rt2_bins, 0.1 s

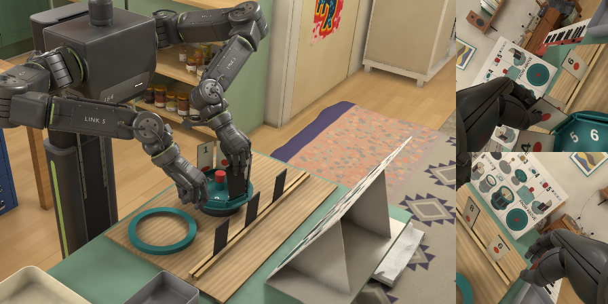R 559 -230 196, 1 0 -100, 96 26 1, 19, tips 13 24 105, 20 55 105, 6 55 106, -8 34 55, -18 33 50. L 539 -26 169, 13 14 -98, -95 29 -9, 0, tips 13 -32 104, 20 -43 105, 6 -44 105, -8 -36 47, -18 -35 43. Base. Camera 1185 -995 943, -48 70 -53, 81 59 4

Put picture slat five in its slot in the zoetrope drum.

0 128 128 128 128 128 128 196 128 128 128 128 128 128 128 128 128 128 128 128 128 128 128 128 128 127 128 128 128 254 128 128 128 128 128 128 128 128 128 128 128 128 128 128 128 128 128 128
